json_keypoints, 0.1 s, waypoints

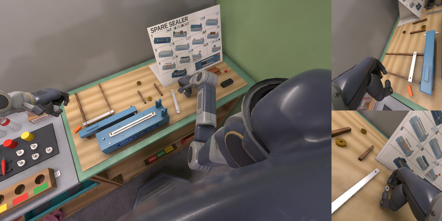R 482 -375 4, 0 0 -100, 100 -4 0, 13, tips 17 27 106, 17 67 108, 6 43 74, -10 40 66, -22 39 59. L 583 170 136, 0 0 -100, -71 71 0, 8, tips 17 -30 106, 18 -63 107, 7 -43 74, -10 -40 66, -21 -39 59. Base. Head -30 60. Camera 91 -33 683, 43 -25 -87, -50 -87 0
{"right": {"points": [482.5, -375.2, 124.2, 465.7, -374.6, 4.2, 499.1, -376.0, 4.2], "thumb": [17.2, 26.7, 106.5], "index": [17.2, 67.0, 107.8], "middle": [6.1, 43.2, 73.7], "ring": [-10.0, 40.0, 66.1], "little": [-21.9, 39.3, 59.1]}, "left": {"points": [583.0, 170.2, 255.8, 572.9, 180.3, 135.9, 592.9, 160.3, 135.8], "thumb": [17.2, -30.1, 106.1], "index": [17.7, -63.3, 107.3], "middle": [6.6, -43.4, 73.6], "ring": [-9.6, -40.0, 65.9], "little": [-21.0, -39.3, 59.2]}, "base": [0.0, 0.0, 0.000], "head": [-0.524, 1.046]}

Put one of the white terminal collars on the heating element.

{"right": {"points": [482.3, -375.3, 123.3, 468.3, -374.8, 3.3, 495.5, -375.9, 3.2], "thumb": [17.2, 30.7, 106.5], "index": [17.2, 62.0, 107.8], "middle": [6.1, 43.3, 73.3], "ring": [-10.0, 40.1, 66.0], "little": [-21.6, 39.3, 59.1]}, "left": {"points": [582.5, 169.5, 255.1, 572.2, 180.1, 135.2, 592.8, 159.5, 135.1], "thumb": [17.2, -29.9, 105.4], "index": [18.2, -63.3, 107.2], "middle": [6.6, -43.5, 73.8], "ring": [-9.6, -40.0, 66.0], "little": [-21.7, -39.0, 59.3]}, "base": [-0.2, 0.4, -0.001]}
